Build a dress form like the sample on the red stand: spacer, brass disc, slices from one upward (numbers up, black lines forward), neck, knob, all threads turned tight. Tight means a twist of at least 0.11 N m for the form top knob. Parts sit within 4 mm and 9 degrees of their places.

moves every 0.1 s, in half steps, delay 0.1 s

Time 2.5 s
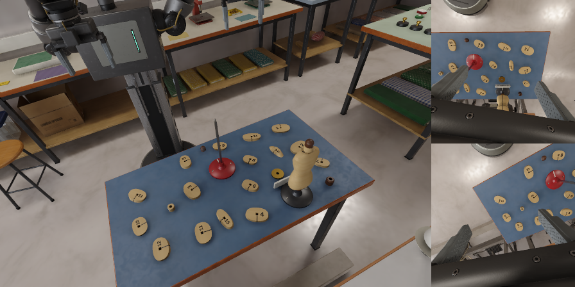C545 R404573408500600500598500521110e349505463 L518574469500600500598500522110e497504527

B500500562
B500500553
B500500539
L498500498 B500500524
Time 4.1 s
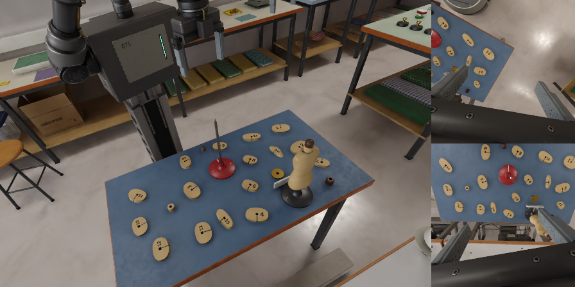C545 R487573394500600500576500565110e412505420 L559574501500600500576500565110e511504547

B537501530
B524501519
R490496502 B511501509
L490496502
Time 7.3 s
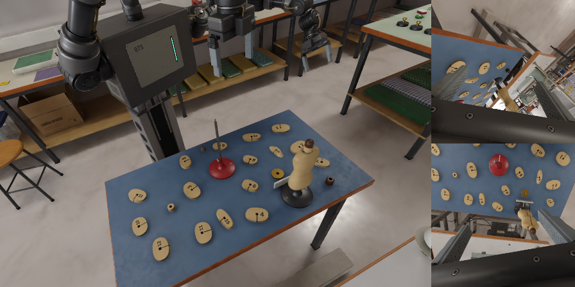C545 R504573391500600500571500571110e431505409 L605642498512571431551436442110e541581580

L517548381511560438500e549526428
L517532385513558438500e549512424
L515520389515558439500e543502422
L516508399515556439500e537490426
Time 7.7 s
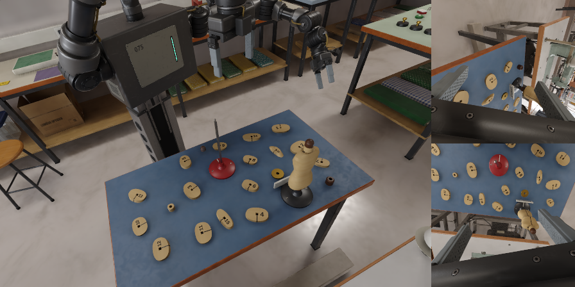C545 R504573391500600500571500571110e431506409 L608651474512571430493431428110e551588565

L518498407517554439500e535484425
L520488417517548441500e529474433
L521482427516546443500e527466437
L523478439516540447500e516464445
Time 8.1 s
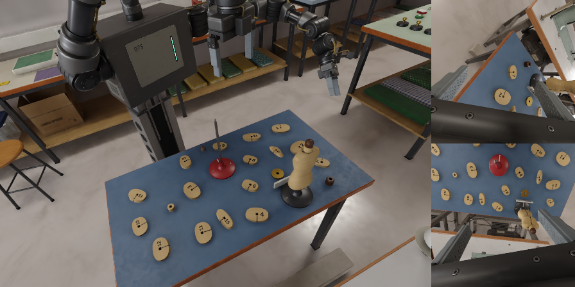C545 R504573391500600500571500571110e431505409 L612651456517572433441453435110e558585550

L522472447516536451500e514464451
L522472457516530457500e510468458
Re500500500 L519474467514526465500e508472464
L517476475511522470500e505474470
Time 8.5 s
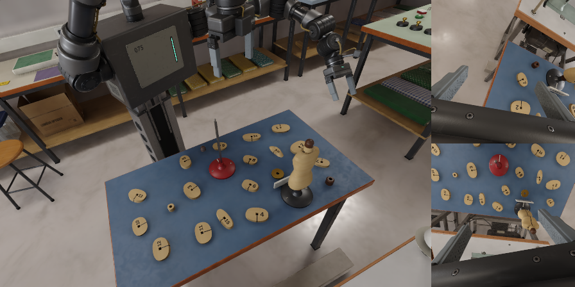C545 R504573391500600500571500571110e431506409 L616646445525572435415484449110e561578539

L513480481509516476500
L509488488507510484500
L504490494504504492500
hold
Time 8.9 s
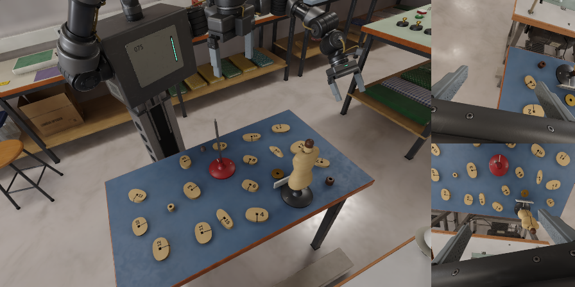C545 R504573391500600500571500571110e431505409 L618642442529572437409499458110e562574534

hold
hold
L494504490498500500460
L487512475498500500460
L476522451500500500460
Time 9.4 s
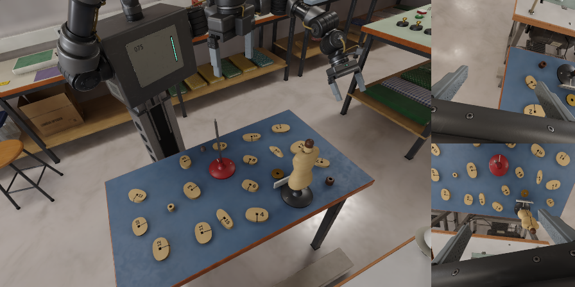C545 R504573391500600500571500571110e431505409 L618642441529572437409500458110e562574534

L467532431500500500460
L456544408500500500465
L446556394
L445560386e502528402
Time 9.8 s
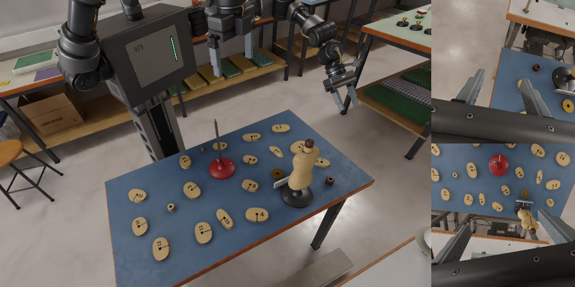C545 R504573391500600500571500571110e431505409 L612648428529572437409500458052e563577524

L445562388
L447566392
L446572394
L450578402
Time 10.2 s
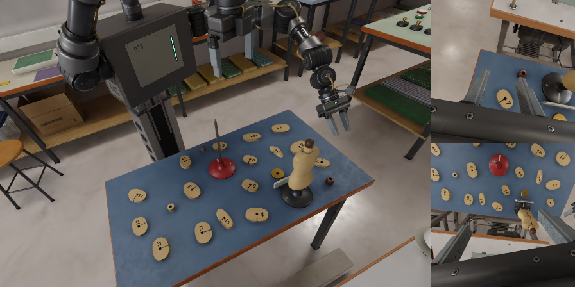C545 R504573391500600500571500571110e431505409 L601661406529572437409500458046e562584503

L458584414
L469580437
L480572457
L491552480
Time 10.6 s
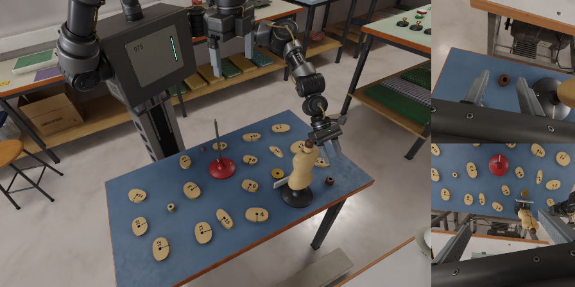C545 R504573391500600500571500571110e431505409 L591678388529572437409499458046e556597485

L496536494
L500516500
hold
hold
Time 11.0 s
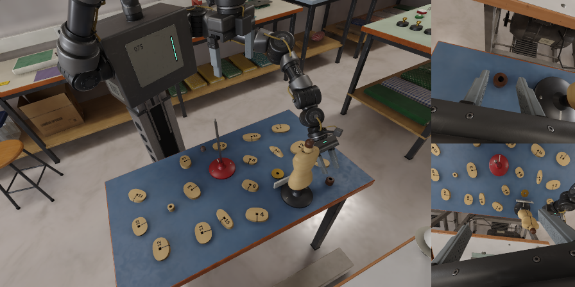C545 R504573391500600500571500571110e431505409 L590686385529572437409500458046e553603480

L502524494
L505548486
L505562482
L509556482500500498500
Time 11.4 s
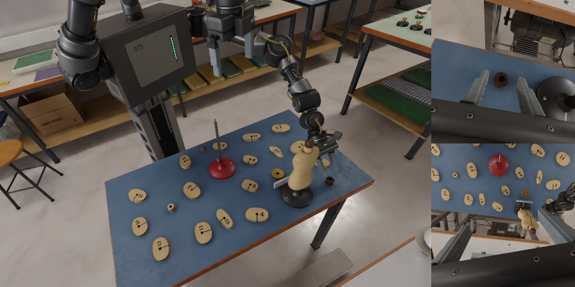C545 R504573391500600500571500571110e431505409 L590691384529572437409499458046e550607477

L507546488
L502530492
L502516498
L500504498
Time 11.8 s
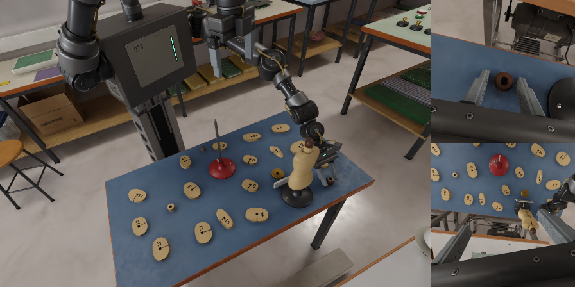C545 R504573391500600500571500571110e431505409 L592700381529572437409500458046e543617470

hold
hold
hold
L500500500500500500476
hold
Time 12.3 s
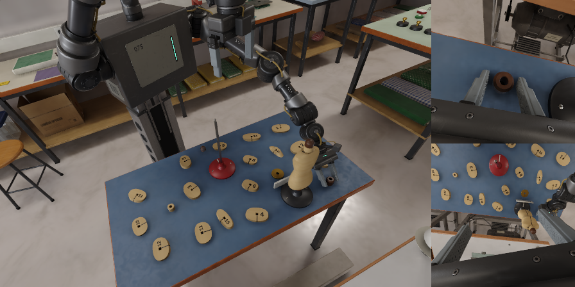C545 R504573391500600500571500571110e431505409 L592701381529572437409500458046e542617469

hold
hold
hold
L500500500500500500492
L500492502
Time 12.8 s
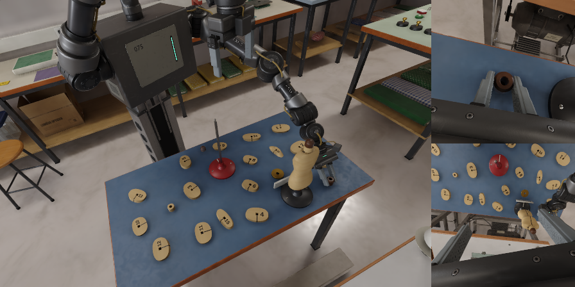C545 R504573391500600500571500571110e431505409 L592701381529572437409500458029e542617469

L498482502
L494460508500502500500
L485436517500506500500
L473414533500514500500
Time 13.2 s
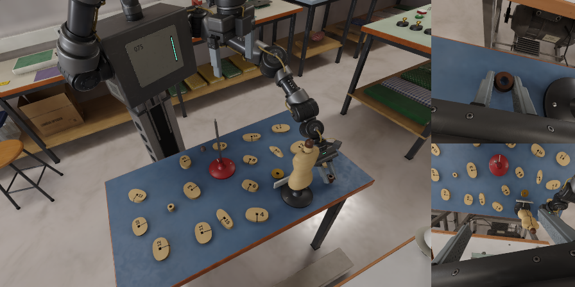C545 R504573391500600500571500571110e431505409 L591696382529572437409500459029e545614472

L456400546500522500500e564402585
L442398556502526502500
L429402561502528502500
L421408561500530502500
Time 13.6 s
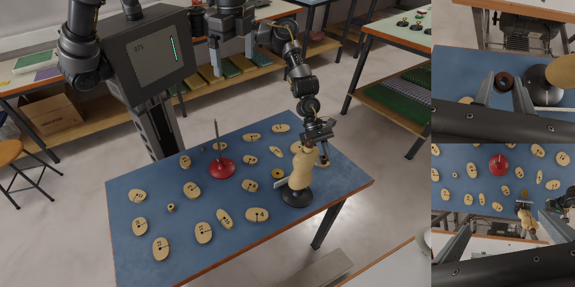C545 R504573391500600500571500571110e431505409 L582676391520572433404501472029e558595489

L415412558500530502500
L410416554500530502500
L404416550502530502500
L398420546502530500500e502438552
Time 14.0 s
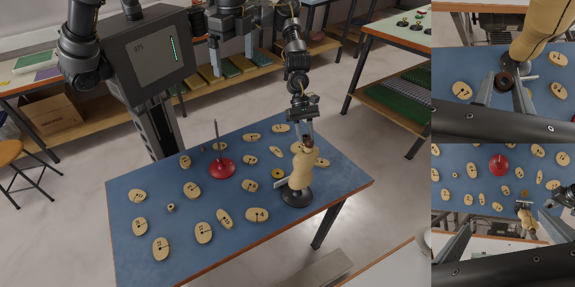C545 R504573391500600500571500571110e431505409 L565658403506571430400501492029e563582506

L394422542502530500500
L392426535500530502500
L389428531500530502500
L387434525502528502500
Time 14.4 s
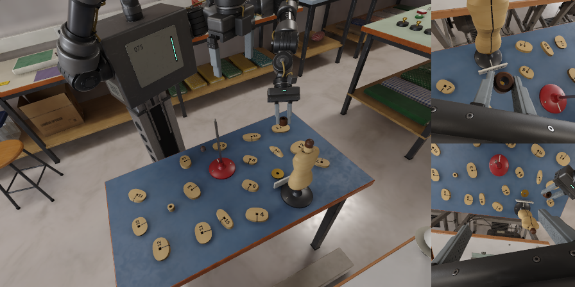C545 R504573391500600500571500571110e431505409 L543643412492572431401501512029e563570516

L383436519502528500500e492452494
L377440513502530500500e491450480
L374446507500530502500e489452468
L372454503500530502500
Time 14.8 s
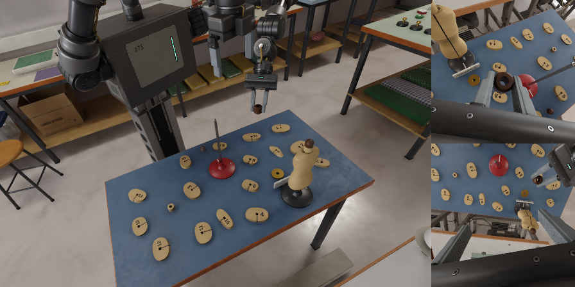C545 R504573391500600500571500571110e431506409 L520630416479572434405501532029e562561516

L374464499500528500500
L384480495502524500500
L404498496502518500500
L430510497500512502500
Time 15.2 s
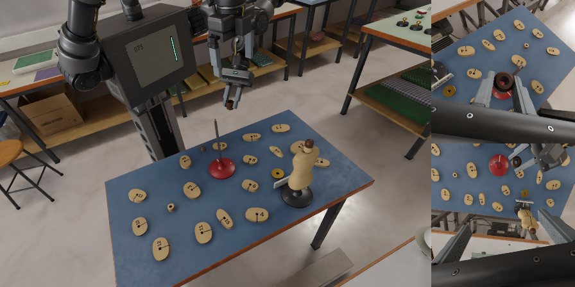C545 R504573391500600500571500571110e431505409 L495624416467572439412501548029e558554504

L456516502
L480514503
hold
hold
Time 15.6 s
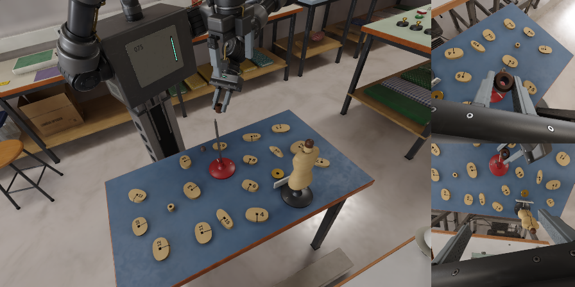C545 R504573391500600500571500571110e431505409 L487627416465572440414500551029e557555496

hold
hold
L494498492
L489496482e487484473
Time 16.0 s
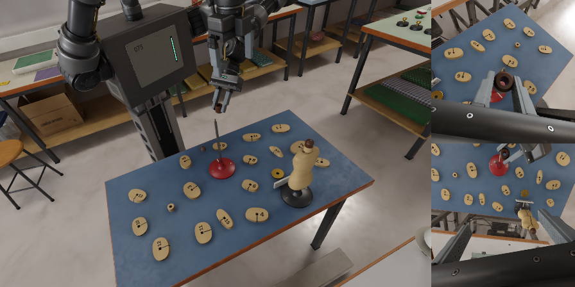C545 R504573391500600500571500571110e431505409 L487627416465572440414500551029e557555496

L483498471e484484461
L479500465e484492457
L481504471e486500461
L489506482e491506474
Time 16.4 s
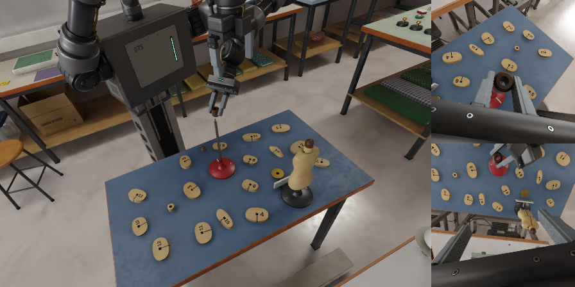C545 R504573391500600500571500571110e431505409 L484627410465572440414500551029e554553489

L496510492500498500500
L500514498
L500516500
L498518500
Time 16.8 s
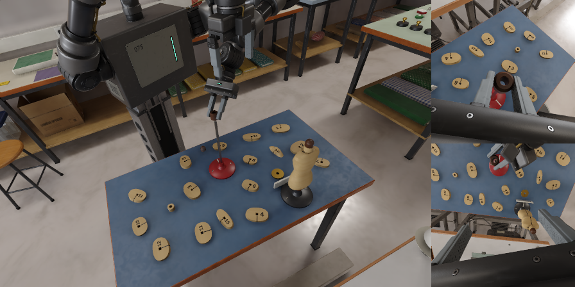C545 R504573391500600500571500571110e431505409 L483629409465572440414500550029e554554485

L498518500
L500520500
L500522502
L502528502
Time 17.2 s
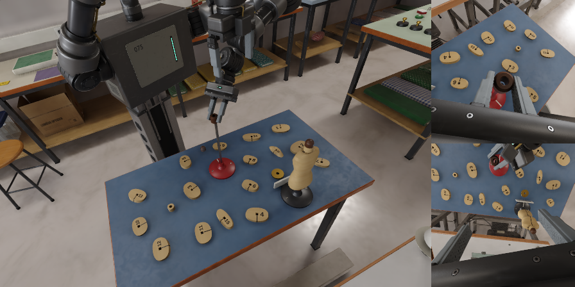C545 R504573391500600500571500571110e431505409 L483632408465572440414500550029e554558484

L500544500
L500556500
L498556500
L498562498e506556492
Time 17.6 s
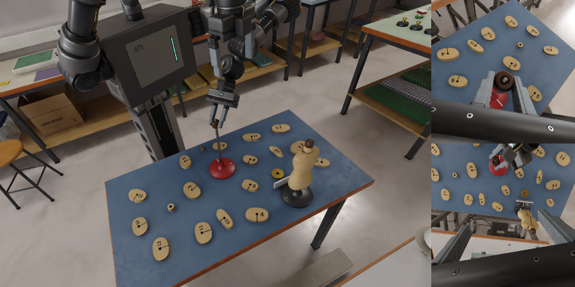C545 R504573391500600500571500571110e431505409 L483640409465572440414500550029e555564483

L498574498e504566492
L498584500e504578492
L498596500e504592500
L500608500e498600504
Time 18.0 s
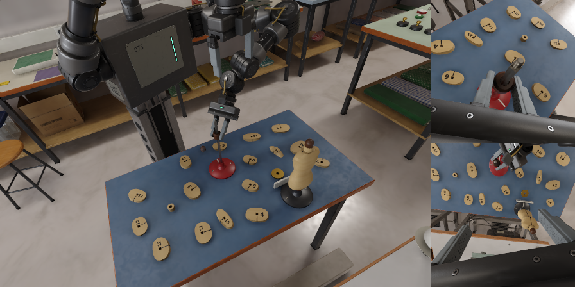C545 R504573391500600500571500571110e431506409 L483656409465572440414500550029e556578482

L500610500e494602508
L500610500e490598510
L500594500
L498576502
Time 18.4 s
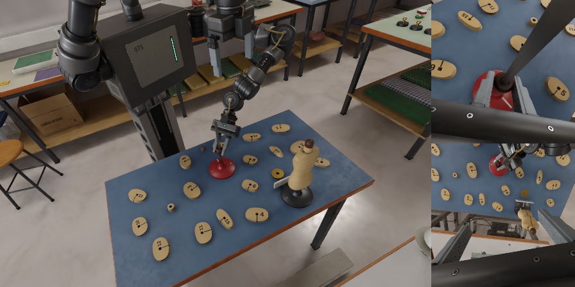C545 R504573391500600500571500571110e431506409 L483678409465572440414500550029e555598483

L500556502
L500538502
L500524500
L500514500500500498515
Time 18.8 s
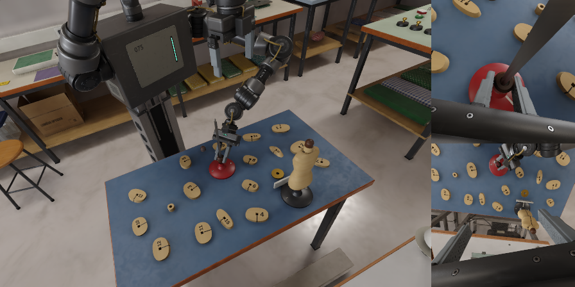C545 R504573391500600500571500571110e431506409 L483689409465572440414500550029e553609484

hold
hold
hold
hold
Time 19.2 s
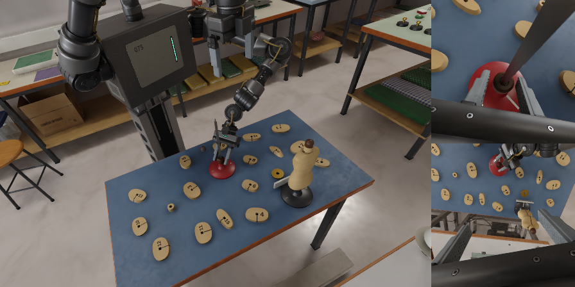C545 R504573391500600500571500571110e431506409 L483690409466572440414501550044e553610484

hold
L506496510
L515492521
L534486538
L556478550e529466567
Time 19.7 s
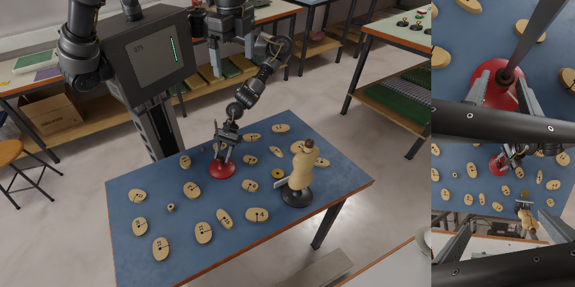C545 R504573391500600500571500571110e431506409 L485689411466572440414501550044e554609487

L584472552500492502500e532458585
L608468541500478502524e528456591
L621470517500456500500e521468581
L624474491500438500500e510478546
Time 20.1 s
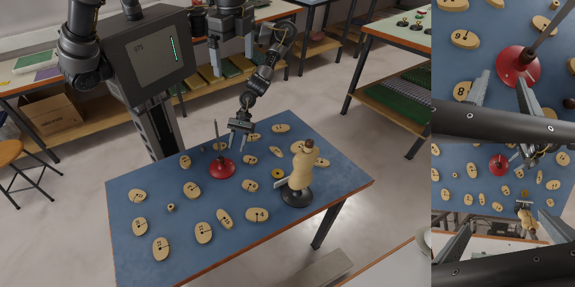C545 R504573391500600500571500571110e431505409 L504683420472572437409500541046e560602503

L622484465500428500500
L620490445500426498500
L611506431500426498500
L597520424500428498500e482514411
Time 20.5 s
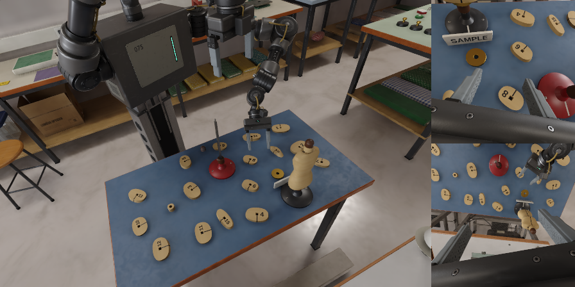C545 R504573391500600500571500571110e431505409 L528680412505572431400500493068e561599507

L569536435500444500500e478524415
L544544452500464500500
L521542475500482498500
L508530490
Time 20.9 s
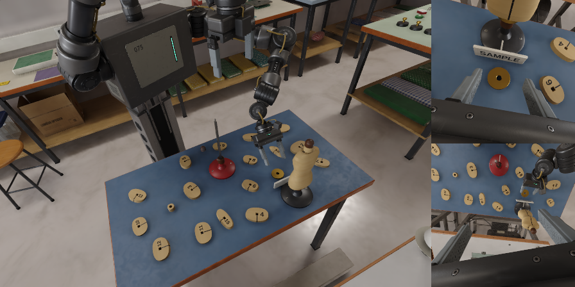C545 R504573391500600500571500571110e431505409 L542688401528572437409500460068e557603492

L500516498
L498506498500500500500
hold
hold
